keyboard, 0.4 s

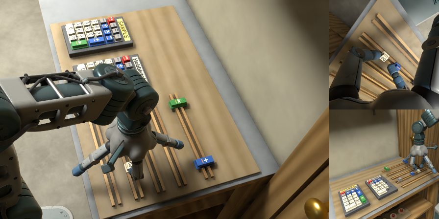R -2 806 413, 0 100 0, -33 0 94, 30, tips 0 -25 157, 124 0 138, 0 25 157, -124 0 138. Camera 865, 8 82 57, 100 -10 0

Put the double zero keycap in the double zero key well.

> f3 x3 thumb 0 5 0 middle 0 -3 0
